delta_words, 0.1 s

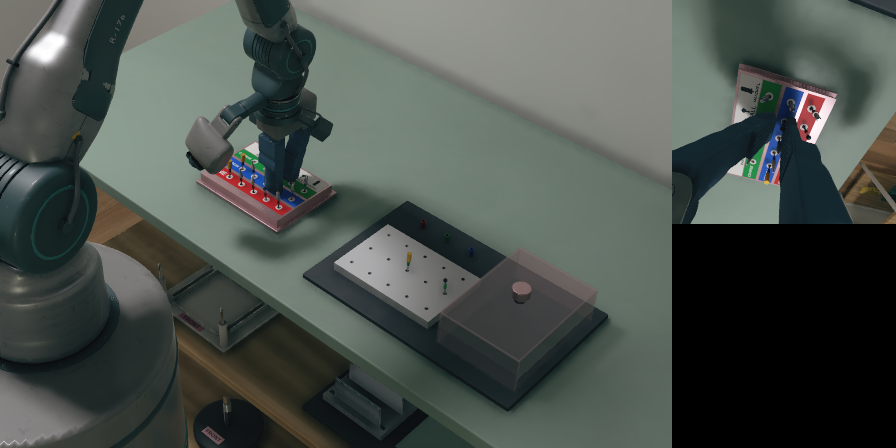R -81 1041 1335, -5 100 6, -69 1 -73, 12. Camera 1081, 1 64 77, 100 -1 0

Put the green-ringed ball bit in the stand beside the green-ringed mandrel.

R up 7 tipaway 0
